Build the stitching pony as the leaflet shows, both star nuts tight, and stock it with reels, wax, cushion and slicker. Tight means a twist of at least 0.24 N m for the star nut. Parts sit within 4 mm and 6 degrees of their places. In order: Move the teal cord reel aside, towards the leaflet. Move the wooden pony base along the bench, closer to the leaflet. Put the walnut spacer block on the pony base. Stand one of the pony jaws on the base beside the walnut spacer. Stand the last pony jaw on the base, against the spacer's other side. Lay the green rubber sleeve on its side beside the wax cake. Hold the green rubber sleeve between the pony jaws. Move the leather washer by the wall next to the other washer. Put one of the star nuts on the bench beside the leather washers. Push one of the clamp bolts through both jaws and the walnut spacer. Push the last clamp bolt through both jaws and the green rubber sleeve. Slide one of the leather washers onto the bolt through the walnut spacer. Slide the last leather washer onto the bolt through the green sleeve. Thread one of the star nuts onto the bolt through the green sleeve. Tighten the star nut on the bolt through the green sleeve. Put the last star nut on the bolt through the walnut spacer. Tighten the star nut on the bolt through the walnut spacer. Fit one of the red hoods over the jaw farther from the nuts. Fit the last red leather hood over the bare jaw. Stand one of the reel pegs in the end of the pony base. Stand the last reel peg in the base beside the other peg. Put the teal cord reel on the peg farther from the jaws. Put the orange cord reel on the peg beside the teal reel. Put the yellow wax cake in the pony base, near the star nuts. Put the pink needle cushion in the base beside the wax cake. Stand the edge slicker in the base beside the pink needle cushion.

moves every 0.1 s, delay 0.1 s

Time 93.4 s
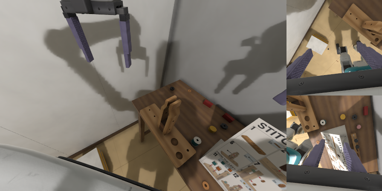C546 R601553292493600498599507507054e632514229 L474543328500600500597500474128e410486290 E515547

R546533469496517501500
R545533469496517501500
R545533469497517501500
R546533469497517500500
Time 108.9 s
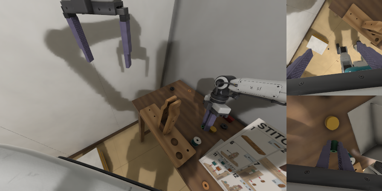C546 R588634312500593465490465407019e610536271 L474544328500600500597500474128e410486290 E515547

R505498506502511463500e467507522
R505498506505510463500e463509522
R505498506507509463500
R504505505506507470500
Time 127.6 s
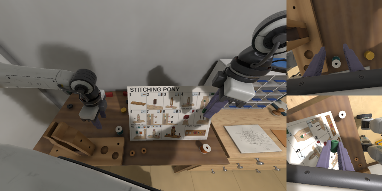C546 R564583304500600501452500412019e620512253 L447617314488599502506499600050e384533293 E515547

L446502534500498500500
L446504533500498499500
L446507532500498499500
L445509531500497499500
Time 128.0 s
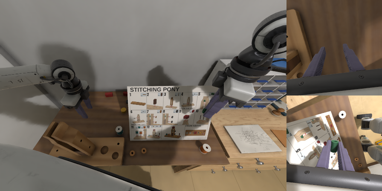C546 R564583304500600501452501412019e619512253 L423617329491600501503499600050e374537279 E515547

L445511531500496498500
L446513530500496497500
L446514529500496497500
L446515528500496498500
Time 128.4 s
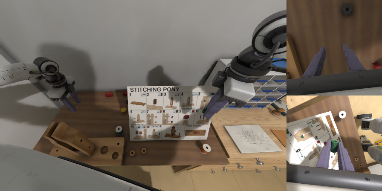C546 R564582304500600501452501412019e619511253 L399622342495600500498500600050e372538275 E515547

Re500500499 L451517526501496498500e509498517
L459520523501497498500
L471519517501498499500
L487518507
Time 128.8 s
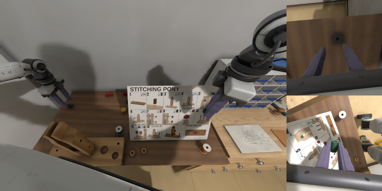C546 R564582304500600501452501412019e619511253 L378629353500600499492501600050e376537282 E515547

L498512503
L501505501
hold
hold
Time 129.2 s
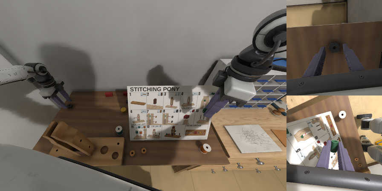C546 R564582304500600501452501412019e619511253 L374634355501600500491501600050e378539285 E515547

L500506501
L501512501
L501514500
L500513500
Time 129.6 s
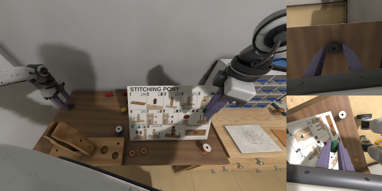C546 R564582304500600501452501412019e619511253 L374637355500600500491500600050e378540286 E515547

L500508500
L500502500
hold
hold
L500500500500500501460
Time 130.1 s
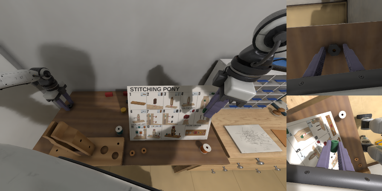C546 R564582304500600501452501412019e619511253 L375640355500600500491500600050e379541287 E515547

L500500500500500501460
L500500500500500500460
L500500500500500499460
L500500500500500500490
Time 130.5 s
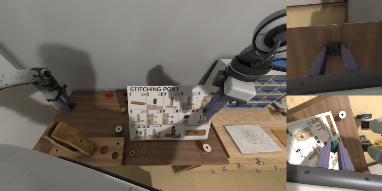C546 R564582304500600501452501412019e619511253 L374640355499600500491500600035e379540287 E515547

L500500500500500500490
L500499500500500500490
L500494500
L502488499
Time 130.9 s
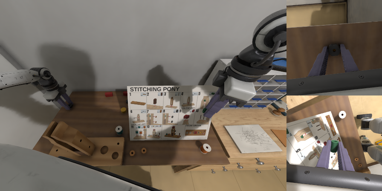C546 R564582304500600501452501412019e619511253 L374640355500600500491500600035e379540287 E515547

L513479494
L525472487
L538473480
L548478474
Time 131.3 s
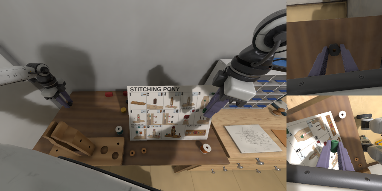C546 R564582304500600500452500412019e619511253 L380631352499600500491500600035e375538281 E515547

L552480473
L552480472
L553481472
L554482472
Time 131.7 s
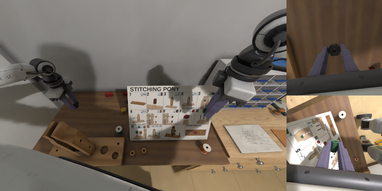C546 R564582304500600500452500412019e619511253 L402622341499600501491499600035e371538274 E515547

L554484472
L555487472e507493514
L556490472e511490521
L556493473e514489526
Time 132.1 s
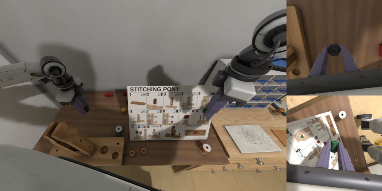C546 R564582304500600500452501412019e619511253 L426615329499600501491499600035e373537276 E515547

L556496473e520489532
L557498473e526488537
L557499472e535489541
L557500472e542488542
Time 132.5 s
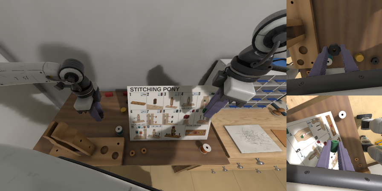C546 R564582304500600500452501412019e619511253 L450612317499600501491499600035e382531291 E515547

L557501473
L557502474
L557506474
L556512474e565502530
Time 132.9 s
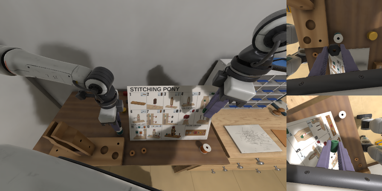C546 R564582304500600500452501412019e619511253 L475612305499600500491499600035e403527309 E515547

L555518474e566507524
L553523475e566515517
L552528477e564520510
L549532478500499499500
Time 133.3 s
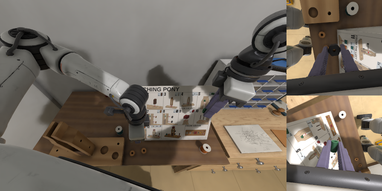C546 R564582304500600500452501412019e619511253 L499620293499600500491500600035e433530320 E515547

L541533481
L532531485
L519525492
L507517498
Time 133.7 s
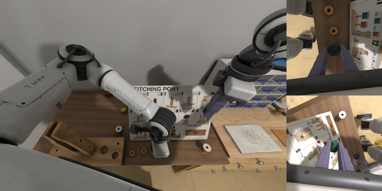C546 R564582304500600500452501412019e619511253 L517633285499600500491500600035e456540320 E515547

L501509500
hold
hold
hold
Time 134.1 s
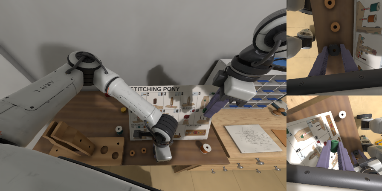C546 R564582304500600501452501412019e619511253 L518638284500600500491500600035e458544319 E515547

L500502501
L500505501
L500506500
L500506500
hold
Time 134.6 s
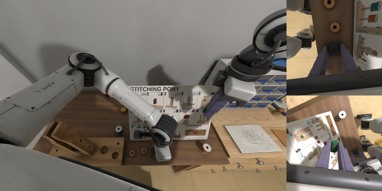C546 R564582304500600500452501412019e619511253 L518639285500600500491500600035e458545319 E515547

hold
L500502500500500500510
L500502500500500500509
hold
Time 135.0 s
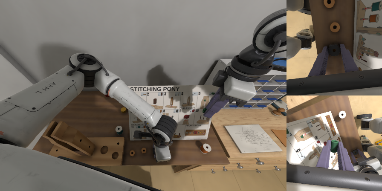C546 R564582304500600501452501412019e619511253 L518640285500600500491500600037e458545319 E515547

hold
R501500499 L500498500
R508502495 L500492500
R517505491 L501483501
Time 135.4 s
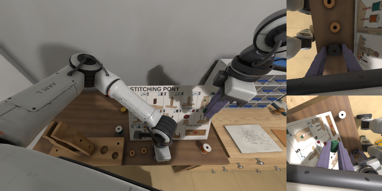C546 R564582303500600501452501412019e619511253 L518640284500600500491500600044e458545319 E515547

R530508483 L504468506499496499500
R539511478 L508454513498492498500
R533509481499500500500 L512448520497487498500e486471502
R522506488 L515446525496484497500
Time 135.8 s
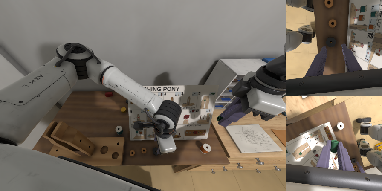C546 R578586296500600501452501413019e628516242 L521624289502600498482502598044e454538320 E515547

R510503494 L516445527496482496500
R503501498 L516445528495480497500
R501500500500500499500 L515447530491475498500
L513451531488470499500
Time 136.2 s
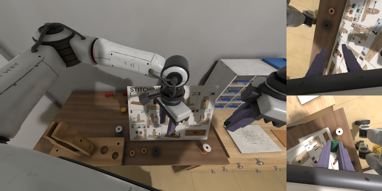C546 R582587294500600500452500412019e631519236 L528600301509599492454511588044e449527320 E515547

L510459530486467501500
L509466529485466501500
L507472527484467501500
L505475526483467502500
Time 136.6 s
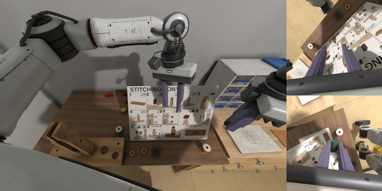C546 R582587294501600500452500412019e630518237 L532582314516596476418527551044e447523319 E515547

L505478525483466502500
L505480525483467502500
L505481525483467502500
L505481526482467502500
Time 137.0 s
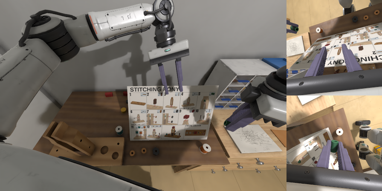C546 R582587294501600500452500412019e630518237 L534572325529588462405530496044e447523319 E515547

L504482527482467502500
L503485527483467502500
L500490529483467502500
L495499531483468502500
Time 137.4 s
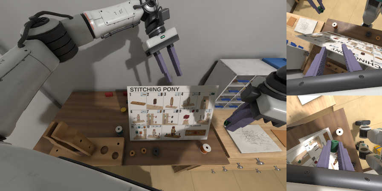C546 R582587294501600500452500412019e630518237 L536565337547578459420518442044e445524320 E515547

L486518531485472502500
L477536528488478502500
L472547521493487501500
L470553515498495500500
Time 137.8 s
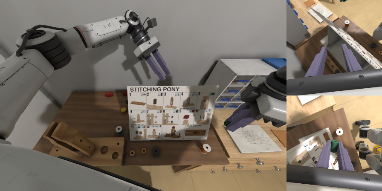C546 R582587294501600500452500412019e630518237 L528575350560572464448501414044e437530320 E515547

L470555512e482523498
L471554510500500500500
L476550509
L482544506500499500500
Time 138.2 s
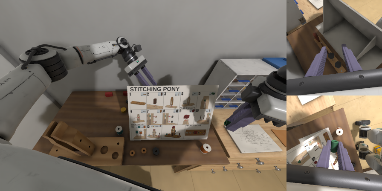C546 R582587294501600500452500412019e630518237 L515599355561571465450500413044e429541320 E515547

L490531503
L497518502500500501500
L500508501
L501503500
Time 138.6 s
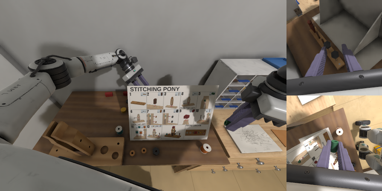C546 R582587294501600500452500412019e630518237 L512610356561571465451499413044e429548319 E515547

hold
hold
L500504500500500499496
L501509500
L501511500500499499500
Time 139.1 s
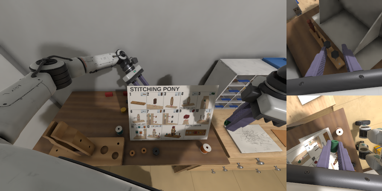C546 R582587294501600500452500412019e630518237 L512612356561571465450500413044e429549319 E515547

L500511500
L499507500
hold
hold
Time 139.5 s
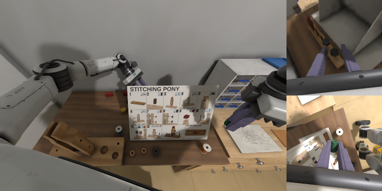C546 R582587294501600500452500412019e630518237 L512616356562570465451500413040e430551319 E515547

hold
hold
L500500500500500500460
hold
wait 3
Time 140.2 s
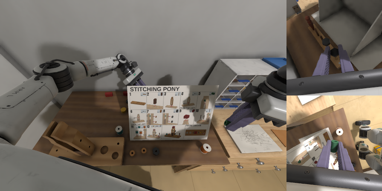C546 R582587294501600500452500412019e630518237 L512616356562570465451500413023e429551319 E515547

hold
L500497500
L500491500
L500481500
L499471500
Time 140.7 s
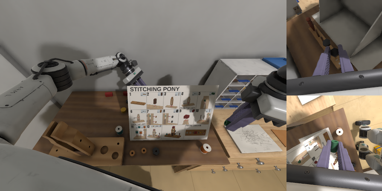C546 R582587294501600500452500412019e630518237 L512613356562570465451500413022e429551319 E515547

L487471496500501499500
L467481489501503498500
L450492485502504497500
L443500483502505496500
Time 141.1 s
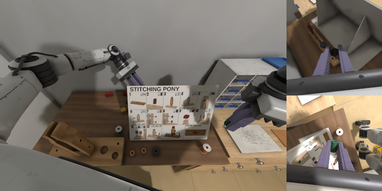C546 R582587294500600500452500412019e630518237 L502603353562570465449503414022e420545317 E515547

L441504481502505496500
L441506480503505497500
L441506479504507496500
L442505477505509494500
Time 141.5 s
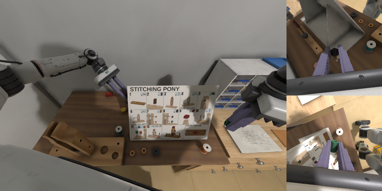C546 R582587294501600500452500412019e630518237 L476605345564568464443510418022e398546306 E515547

L445504473507511492500
L447503469509514490500
L449502464512517486500
L452501460515520483500
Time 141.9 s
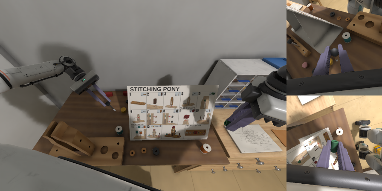C546 R582587294501600500452500412019e630518237 L452606332566564461432529432022e383546292 E515547

L455502458517522481500
L457503458519523480500
L458506459520523479500
L458509461520523478500
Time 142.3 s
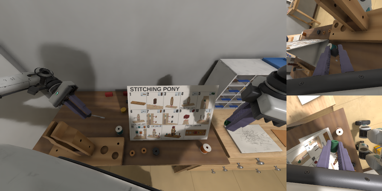C546 R582587294501600500452500412019e630518237 L432608314570555455430564469022e373544276 E515547

L458512463520522477500
L458515465520520476500
L458517466521519476500
L459518468521519476500
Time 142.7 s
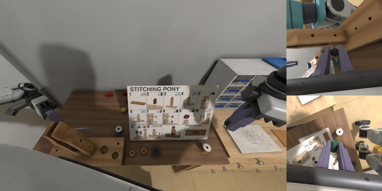C546 R582587294501600500452500412019e630518237 L413613297573544448454588511022e370542270 E515547

L461519468521519476500
L466520469520519477500
L480515477516515483500
L499507489508508492500
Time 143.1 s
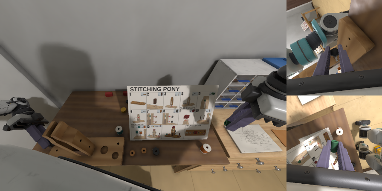C546 R582587294501600500452500412019e630518237 L398621284573535441494589546022e371547272 E515547

L508502497
R500500500
hold
hold
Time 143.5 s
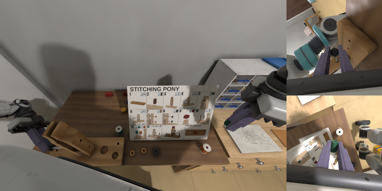C546 R582587294501600500452500412019e630518237 L399622282571535439500587550022e371548272 E515547

hold
L502500501
L504501501
L507501500
L509500500
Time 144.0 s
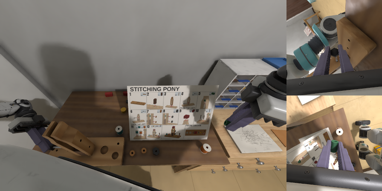C546 R582587294501600500452500412019e630518237 L400622282571535439500587550022e371548272 E515547

L507499500
L505500501
L502500500500499500500
L501500500
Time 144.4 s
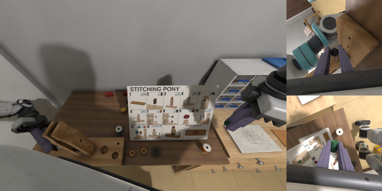C546 R582587294501600500452500412019e630518237 L403623283571535439499587550022e371547271 E515547

hold
hold
L503500500
L507500500
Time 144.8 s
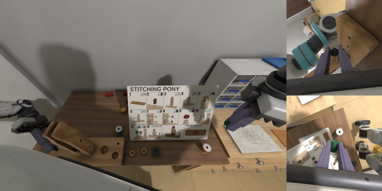C546 R582587294501600500452500412019e630518237 L403623282572535440499587550022e371547271 E515547

L512499500
L516499500
L518500500
L519500501500500500500
